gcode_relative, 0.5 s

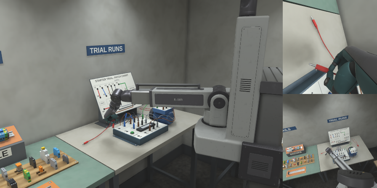R 682 15 102, -19 -39 -90, 97 7 -24, 0, tips 18 41 103, 20 52 103, 7 33 71, -7 29 64, -17 31 57. Base. Camera -62 1177 667, 41 -87 -26, -91 -42 -1

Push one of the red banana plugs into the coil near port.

G91 G1 X-5.6 Y-3.3 Z2.5 A-0.4 B-0.3 C-0.7 S0.1
M100 (thumb) -0.4 -1.9 1.5
M100 (index) -0.5 2.5 1.8
M100 (middle) 0.1 -0.2 0.8
M100 (little) 0.3 -0.4 -1.0
